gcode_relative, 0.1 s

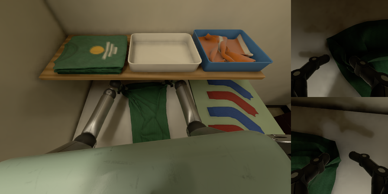R 671 -266 803, 47 -4 -88, 4 -100 7, 34, tips 0 -27 145, 23 103 129, 0 25 147, -23 101 130. L 652 142 799, 47 2 -88, -10 -99 -8, 35, tips 0 27 145, 23 -103 129, 0 -25 147, -23 -102 129. Base. Head -6 59. Camera 122 -8 1511, 51 -6 -86, -11 -99 0

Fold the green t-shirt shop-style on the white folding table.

T1 G91 G1 X0.7 Y3.4 Z5.2 A0.6 B-0.1 C0.0 S34.6
T2 G91 G1 X1.3 Y1.3 Z4.5 A-0.2 B0.1 C0.4 S34.3
